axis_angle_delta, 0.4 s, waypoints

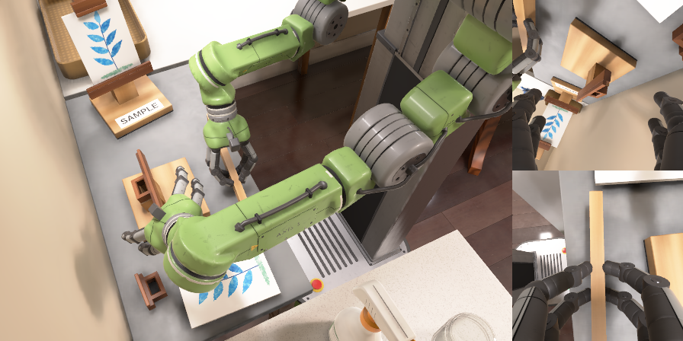R 351 -19 40, 4 38 -92, 100 -10 1, 9, tips 18 -12 145, 18 13 145, -18 13 145, -18 -12 145. L 523 62 149, 9 -74 -67, 86 40 -32, 126, tips 19 74 146, 18 -74 146, -18 -74 146, -18 74 147. Base. Camera 529 468 815, -24 -51 -83, -90 43 0

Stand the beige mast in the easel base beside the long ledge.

right position: -1.4 -0.8 4.3; rotation: 0.15 -0.50 0.85 11.1; gripper: 0.0; thumb: 0.0 2.8 -1.7; index: 0.0 -4.2 -3.1; middle: 0.0 -4.2 -3.1; ring: 0.0 4.1 -3.0
left position: 1.8 -0.6 -1.6; rotation: -0.69 -0.08 0.72 30.0; thumb: 0.0 0.0 0.0; index: 0.0 0.0 0.0; middle: 0.0 0.0 0.0; ring: 0.0 0.0 0.0
base: 0.0 0.0 0.0
